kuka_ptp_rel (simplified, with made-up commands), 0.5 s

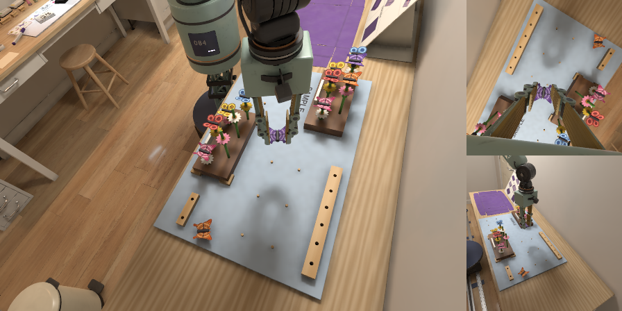R joints -23 40 95 0 44 22, 791 320 1013, 2 1 -100, 2 -100 -1, 38. Torso joints 158. Base. Camera 1179 317 1531, -53 -17 -83, -7 99 -15

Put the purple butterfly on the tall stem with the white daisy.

PTP_REL {A1 2.04, A2 -4.73, A3 6.44, A4 -0.13, A5 -1.55, A6 34.77}
GRIP(36.2)
